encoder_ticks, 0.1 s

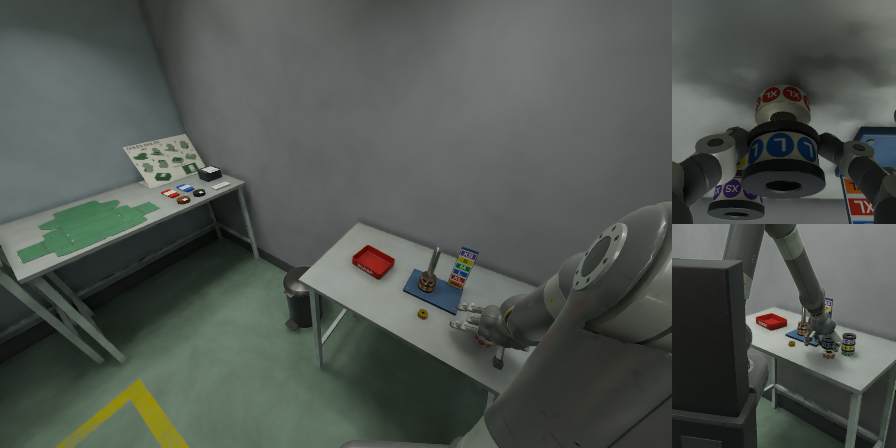R joints 46 10 6 138 48 6 -148, 444 -293 862, 42 -24 -87, 53 84 2, 52, tips 0 -39 176, 30 96 176, 0 36 178, -30 95 176. Torso joints 657. Base. Camera 28 160 1544, 82 4 -57, 4 -100 0
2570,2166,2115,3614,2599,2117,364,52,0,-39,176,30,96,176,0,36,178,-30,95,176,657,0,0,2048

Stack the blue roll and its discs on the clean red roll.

2601,2179,2149,3611,2622,2105,344,38,0,-25,172,30,96,176,0,15,172,-30,95,176,657,0,0,2048
